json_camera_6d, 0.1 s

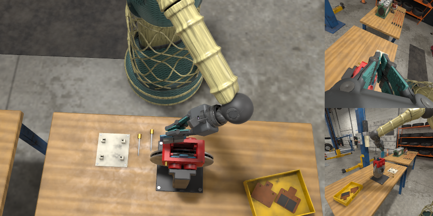R 38 74 1046, -73 31 60, -11 -93 35, 5. Base. Camera 1435, -1 -36 -93
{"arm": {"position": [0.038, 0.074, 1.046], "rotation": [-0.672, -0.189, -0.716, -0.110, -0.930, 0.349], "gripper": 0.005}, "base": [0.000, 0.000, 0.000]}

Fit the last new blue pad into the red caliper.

{"arm": {"position": [0.066, 0.080, 1.058], "rotation": [-0.670, -0.268, -0.692, 0.003, -0.934, 0.359], "gripper": 0.000}, "base": [0.000, 0.000, 0.000]}
